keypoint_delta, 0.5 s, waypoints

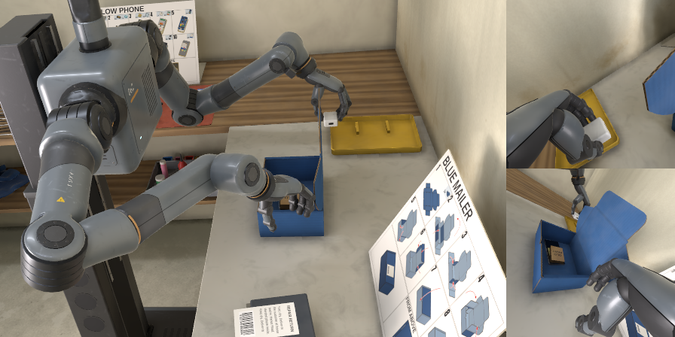R -7 767 964, 7 100 6, 74 -9 67, 55, tips 16 11 123, 27 82 125, 6 83 124, -16 83 121. L 142 771 1398, 1 99 -13, -100 2 6, 34, tips 17 -20 124, 26 -71 124, 6 -71 124, -15 -69 121. Base. Camera 1686, -5 55 83, 100 10 0

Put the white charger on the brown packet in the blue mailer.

R501500500496501496502500502t500500500i500500500m500500500r500500500 L400497465514499498484499498t501490498i500505499m500502499r501502500 B500500500
